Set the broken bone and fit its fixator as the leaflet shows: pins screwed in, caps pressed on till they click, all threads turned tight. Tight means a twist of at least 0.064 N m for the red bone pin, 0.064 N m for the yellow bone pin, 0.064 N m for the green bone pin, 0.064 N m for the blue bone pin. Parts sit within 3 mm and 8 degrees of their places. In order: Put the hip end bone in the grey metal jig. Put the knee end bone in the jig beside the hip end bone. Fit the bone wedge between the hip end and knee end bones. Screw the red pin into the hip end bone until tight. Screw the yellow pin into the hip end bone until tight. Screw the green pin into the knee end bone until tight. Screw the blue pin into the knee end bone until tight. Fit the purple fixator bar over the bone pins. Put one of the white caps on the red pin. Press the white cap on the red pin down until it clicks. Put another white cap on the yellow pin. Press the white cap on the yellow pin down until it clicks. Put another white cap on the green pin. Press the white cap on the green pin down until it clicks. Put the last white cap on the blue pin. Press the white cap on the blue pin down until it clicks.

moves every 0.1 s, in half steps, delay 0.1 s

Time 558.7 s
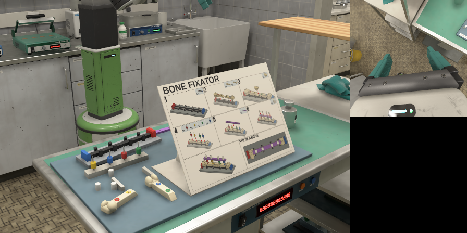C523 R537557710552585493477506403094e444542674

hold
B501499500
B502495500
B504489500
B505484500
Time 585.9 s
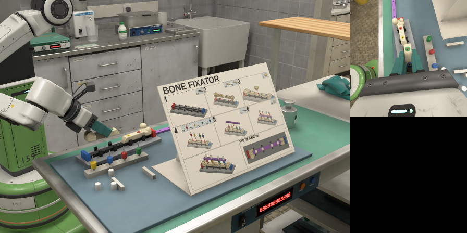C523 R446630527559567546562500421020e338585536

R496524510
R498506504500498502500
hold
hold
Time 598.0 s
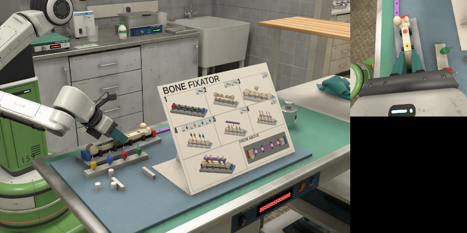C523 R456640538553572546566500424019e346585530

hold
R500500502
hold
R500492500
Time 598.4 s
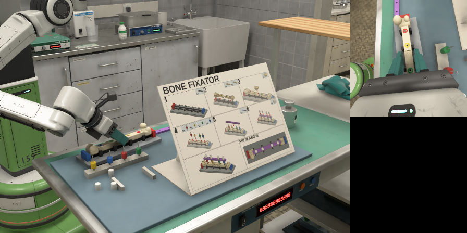C523 R456641538552572546566500424031e346585529

R500474500
R502460494496494502500
R504460476488478510500
R506470460478462518500
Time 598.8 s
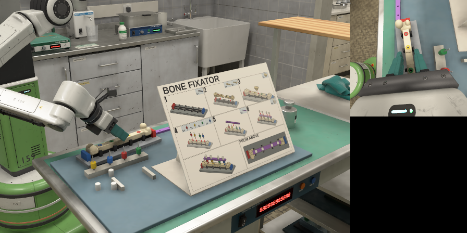C523 R456636537551573546567500425031e346582528

R508484454470450524500
R506494454464444524500
R506498454460442520500
R504500452456442516500
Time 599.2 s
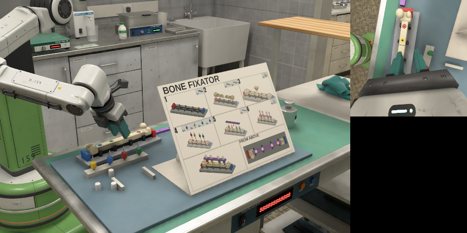C523 R457632528523588542588499452031e363566513

R508500450454442512500
R510500448458444506500
R512500450464452502500
R510500458472466500500
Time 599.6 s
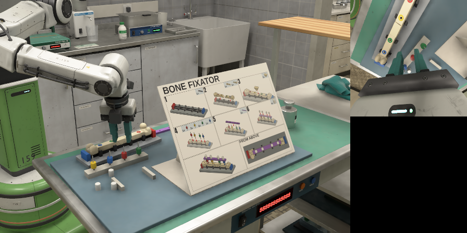C523 R459632518502599517600499494031e378553507

R508498478484482500500
hold
hold
hold
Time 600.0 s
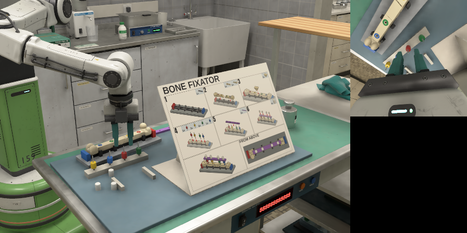C523 R460632512500600504599500510031e382549506

hold
R498522502
R498546504500502498500
R500552504
R500542502
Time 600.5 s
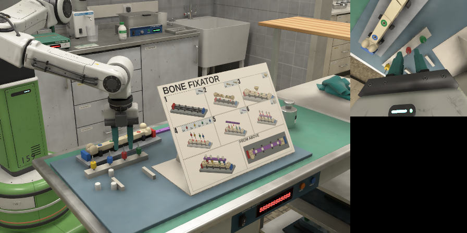C523 R460637513501600504600499509031e382551506

R500524502
hold
hold
R500500500498500500469
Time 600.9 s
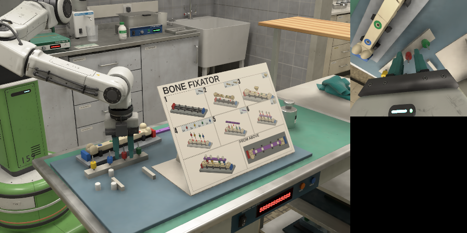C523 R460643513501600504600499509031e383555506

hold
hold
hold
hold
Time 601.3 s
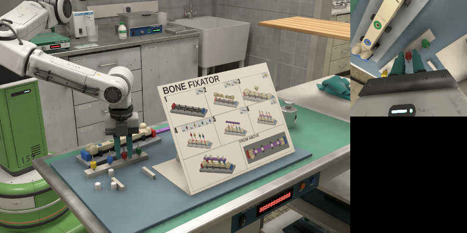C523 R460643513501600503600499509019e383555506

hold
hold
hold
R498472500
R500446504500496500500
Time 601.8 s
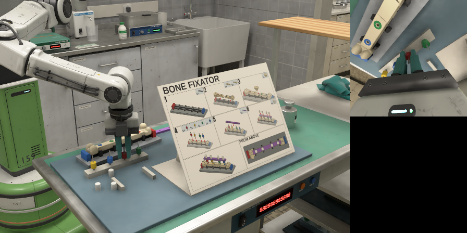C523 R460643513501600503600499509015e383555506

R504436526500474500500e502468498
R510444552500448500500
R514462568498422500500
R518480574496404500500
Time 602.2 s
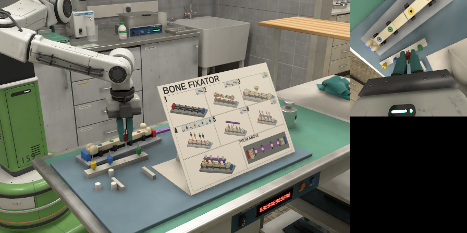C523 R462630520501600503594498535015e383548506

R518492576498398502500
R516496574498398500500
R516498576498398500500
R516500578500406500500
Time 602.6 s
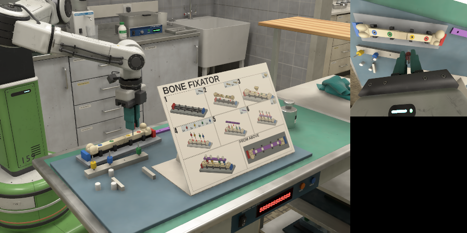C523 R465629536500600500545500589015e392544505

R514500566500430500500e548504502
R510500546500456500500
R506498526502480500500
R502498510502494500500
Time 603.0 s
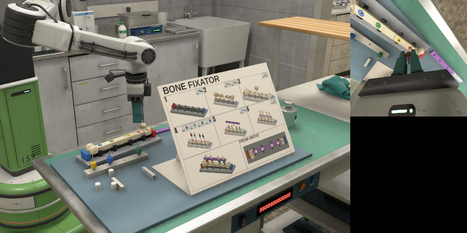C523 R468629548500600500500500600015e402544505

hold
hold
R500510500
R498518500
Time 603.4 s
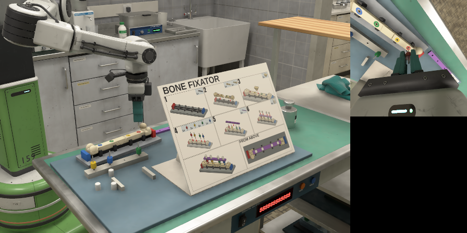C523 R468629549500600501499499600015e403544505

R500518502498500498500
R500512500
R500508500500500500500
R500508498
